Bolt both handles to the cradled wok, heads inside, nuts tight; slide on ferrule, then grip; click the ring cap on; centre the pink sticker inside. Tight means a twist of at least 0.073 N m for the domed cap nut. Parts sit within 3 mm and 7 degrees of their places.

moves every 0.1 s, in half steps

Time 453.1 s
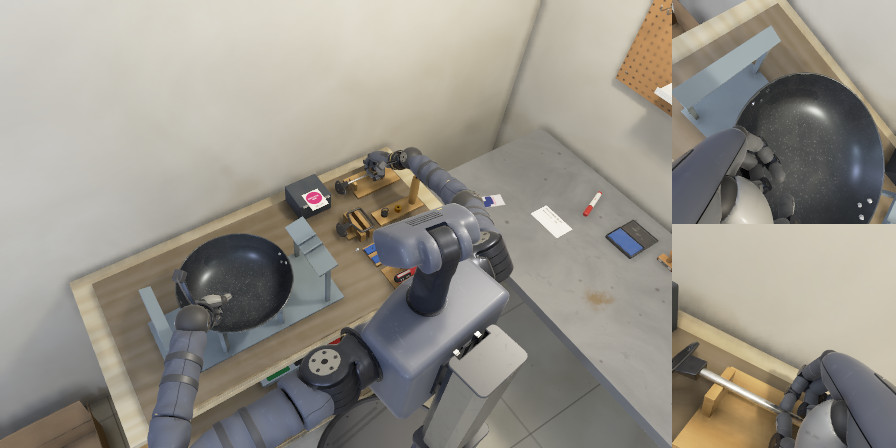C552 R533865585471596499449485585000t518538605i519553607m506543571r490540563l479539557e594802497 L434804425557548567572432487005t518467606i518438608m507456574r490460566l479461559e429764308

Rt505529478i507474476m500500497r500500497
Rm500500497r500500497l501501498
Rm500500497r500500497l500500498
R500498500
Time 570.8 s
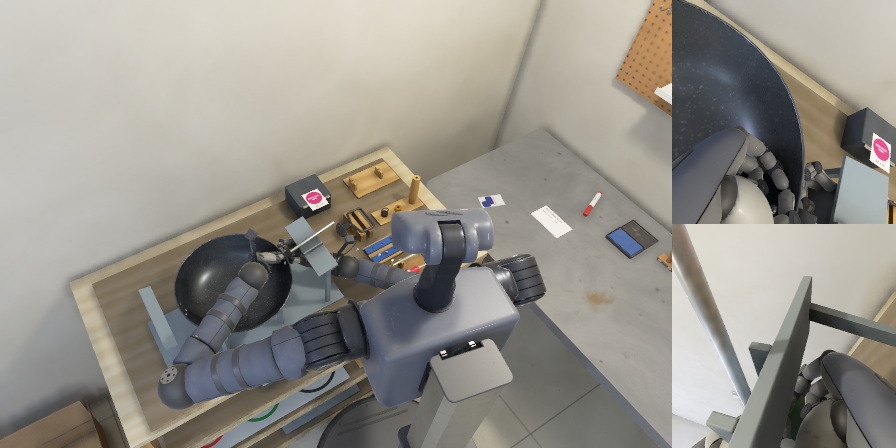C552 R463831476427458446439504579000t518536606i519553608m507545563r490543556l478542551e580834447 L462830475565549558576455453000t519465607i519447607m506455566r490459559l478459554e419794361

Lm500501501r500500501
hold
hold
hold
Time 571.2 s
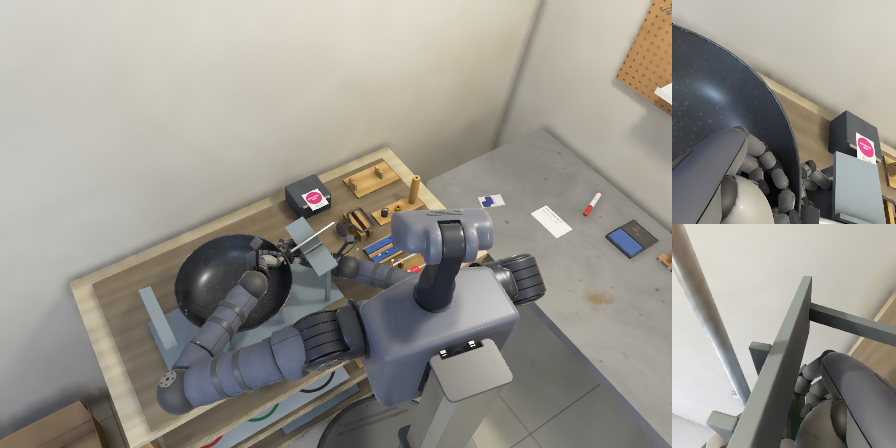C552 R463831476427458446439504579000t518536606i519553608m507545563r490543556l478542551e581834447 L462830475564549559576464446000t519464607i519446607m506456566r490459560l478459554e419793360

hold
L499502497472480474500t499498499i500502500
L499502497442458450500t500500499i500501500
L501502498426450440500t500502500i500498500
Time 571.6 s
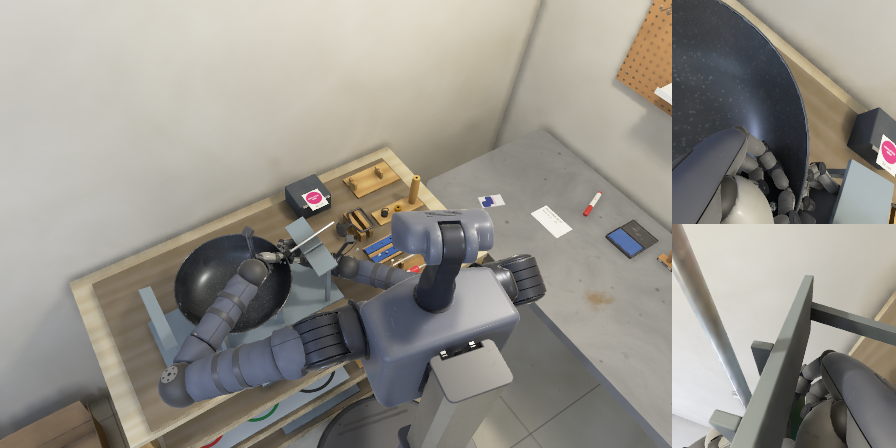C552 R462831476427458446440504580000t518536606i519554608m507545563r490543556l478542551e580834447 L462830474565549558572435475000t519465607i519447608m506456566r490459560l478459554e419795364

Rt501504499i501495497 L503500499422448439500t500503500i499496500
L503498499423448437500t500504500i499495500e510522581
L503496499424448435500
L502494501421446436500i500498500
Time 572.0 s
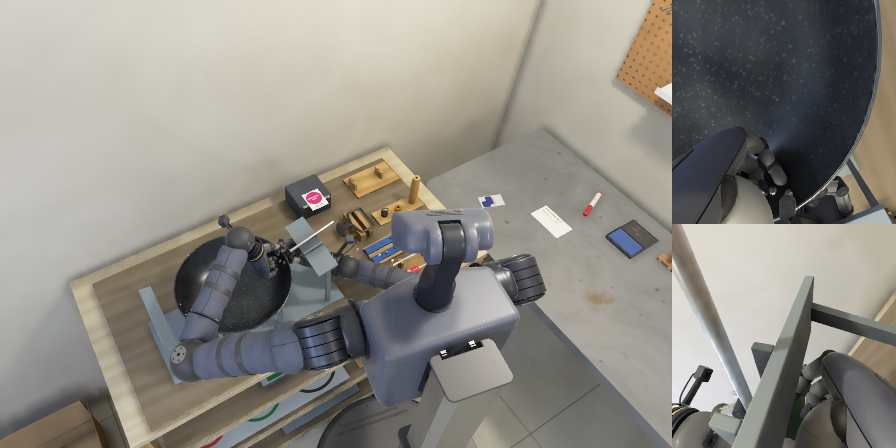C552 R462830476427458446439504579000t518536607i519554608m507545563r490543556l478542551e580834447 L463830474567550555530414542005t519469606i518442608m506456566r490459560l478459554e421800380

L502494501424450440500t500498500i500498500m500501503r500500502l500501502
L504498502447464456500m500502504r500501505l500501504
L503500503471480476500t499498500m500500506
L502500501487492490500r500501503l501501502
